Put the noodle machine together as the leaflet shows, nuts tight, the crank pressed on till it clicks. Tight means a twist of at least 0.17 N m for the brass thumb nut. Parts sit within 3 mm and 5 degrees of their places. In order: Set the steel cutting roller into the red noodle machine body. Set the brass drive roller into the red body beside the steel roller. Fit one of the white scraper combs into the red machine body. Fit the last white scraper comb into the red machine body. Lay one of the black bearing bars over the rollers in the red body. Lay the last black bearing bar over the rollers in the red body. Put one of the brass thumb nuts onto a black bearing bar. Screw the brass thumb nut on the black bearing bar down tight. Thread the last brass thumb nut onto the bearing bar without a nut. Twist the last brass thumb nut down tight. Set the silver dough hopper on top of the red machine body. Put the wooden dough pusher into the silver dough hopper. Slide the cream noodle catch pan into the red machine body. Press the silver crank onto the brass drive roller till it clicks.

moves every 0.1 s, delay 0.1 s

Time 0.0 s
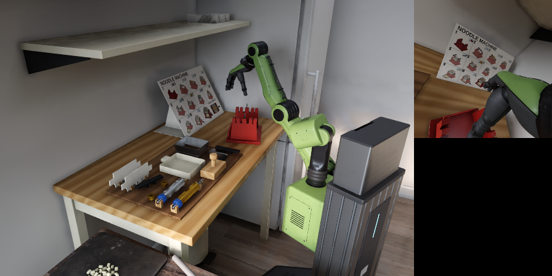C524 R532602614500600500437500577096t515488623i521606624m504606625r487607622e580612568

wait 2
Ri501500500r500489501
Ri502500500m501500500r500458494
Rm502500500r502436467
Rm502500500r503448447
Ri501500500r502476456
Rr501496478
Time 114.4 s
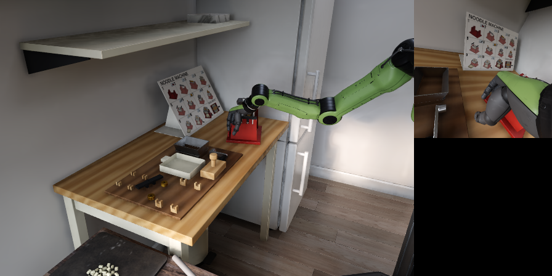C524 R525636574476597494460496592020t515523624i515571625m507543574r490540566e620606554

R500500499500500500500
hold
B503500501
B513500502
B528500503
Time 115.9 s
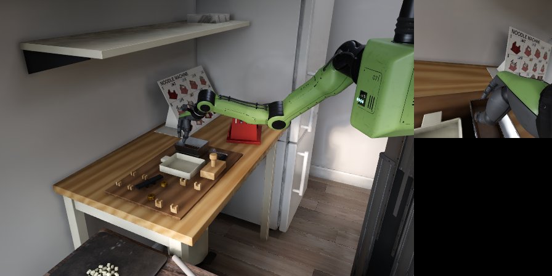C524 R472637560477597492457497590020t515523624i515571625m507543574r490540566e569606543

B500500515
B500500532
R499500498 B502500549
B502500560
R498500498 B503500566
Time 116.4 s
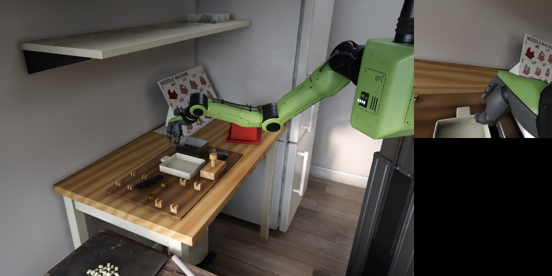C524 R461636540477597489447497585020t515523624i515571625m507543574r490540566e560607536

B503500565
B502500558
B501500547
B501500531
R501500501 B501500513
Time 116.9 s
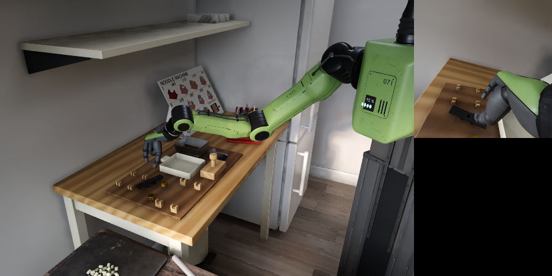C524 R448636501480597485430497572020t515523624i515571625m507543574r490540566e545606517

R501500502
hold
hold
hold
hold
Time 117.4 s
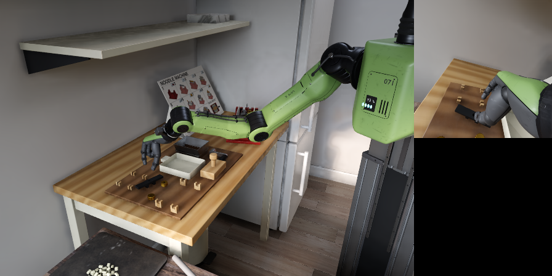C524 R448636500480597485430496571020t515523624i515571625m507543574r490540566e544606515

R500500500
hold
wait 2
R500508500
R499517499499499500500
R499524499498499499500
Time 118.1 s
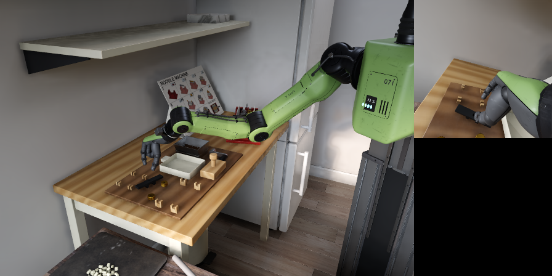C524 R448637500480597485430497571020t515523624i515571625m507543574r490540566e544607515

R499525499
R500523500498500499500
R501519500
R501515500
R500510500
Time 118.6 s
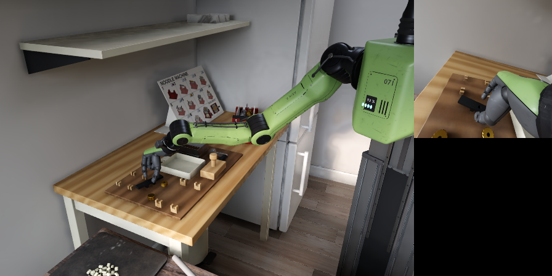C524 R448649499482597482429500570020t515523624i515571625m507543574r490540566e546609513

R500505500500500500500
hold
hold
Rt500508500i500491500
R500500500t501511500i501488500
Rt500511500i501488500
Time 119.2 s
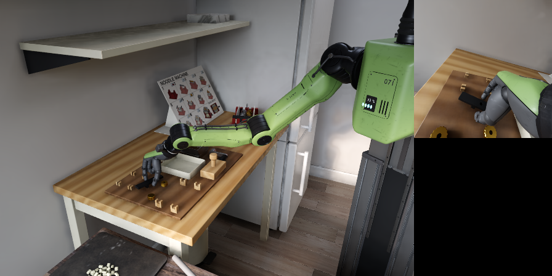C524 R448652499482597481429500570018t515524624i515570626m507543574r490540566e546609513

Rt500503500
Rt500502499i500495498
Rt501510496i502487495m500500498r500500498
Rt502520493i503481492m500500497r500500497
Rt502521493i503481493
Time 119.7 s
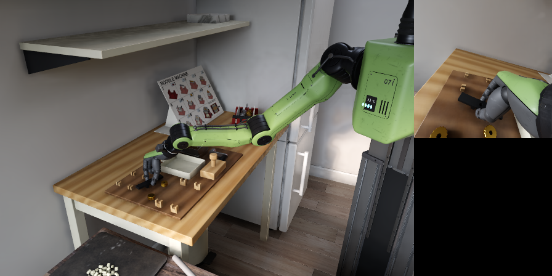C524 R448652499482597481429500570007t515529624i516560625m507543573r490540566e546609513

Rt502522493i503481493m500500497r500500497
Rm500500497r500500497
Rt503521493i504480492m500500497
Rt503520493m500500497r500500497
hold
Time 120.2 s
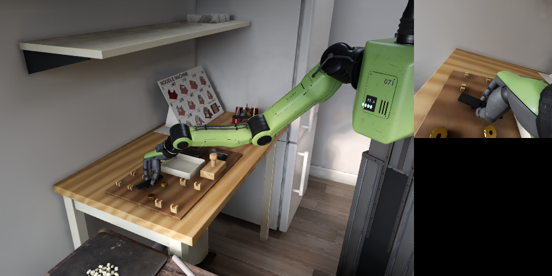C524 R448652499482597481429500570006t515531624i516560625m507544569r490540561e546609513

R500496500m500500497r500501497
R500488500
R499478504501503500500m500500497r500501498
R497468510501506500500
R496459517501510500500
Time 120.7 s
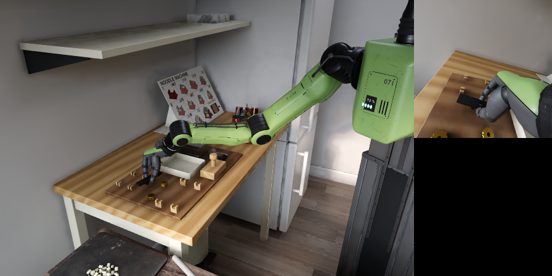C524 R448649499482597482429500571005t515532624i518560626m507544565r490541558e545608513

R497452523501513500500t504520493m500501499r500501499
R500449526500515500500
R502451526500516500500
R503459522500514500500
R504470517500510500500
